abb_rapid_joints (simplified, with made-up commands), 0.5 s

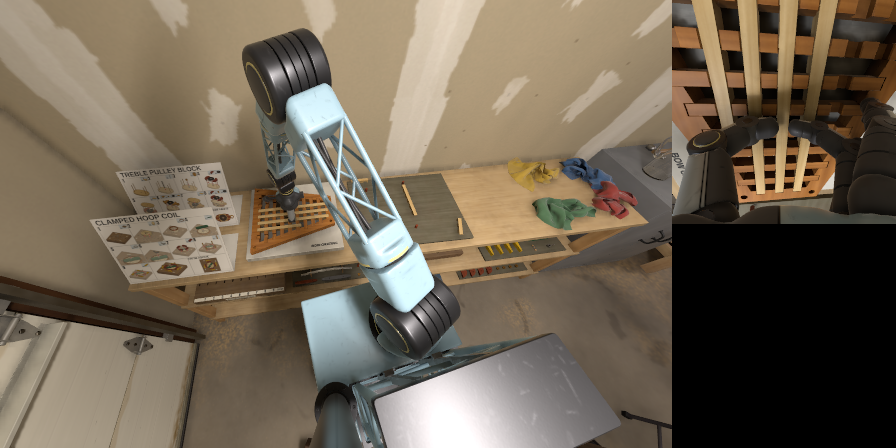R joints -22 47 -3 110 -1 18 30, 663 209 59, 10 -1 -100, 99 -14 10, 11, tips 0 -19 158, 30 105 171, 0 15 160, -30 110 169. Torso joints 653. Base. Head -16 57. Camera 7 184 930, 52 -15 -84, -27 -96 0
MoveAbsJ [-22.5,47.0,-2.9,110.1,-1.5,17.9,30.0], v10, fine, tool0;
g_MoveTo 10.9;
Set_thumb [0.0,-18.8,158.3];
Set_index [30.3,105.3,171.1];
Set_middle [0.0,15.5,160.0];
Set_ring [-30.3,110.4,168.7];
Set_torso [652.6];
Set_base [0.0,0.0,0.0];
Set_head [-15.9,57.3];

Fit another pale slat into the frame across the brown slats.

MoveAbsJ [-22.0,45.3,-2.7,110.7,-1.7,18.9,29.4], v30, fine, tool0;
g_MoveTo 15.0;
Set_thumb [0.0,-20.3,158.3];
Set_index [30.3,123.3,157.8];
Set_middle [0.0,17.9,159.9];
Set_ring [-30.3,123.6,158.1];
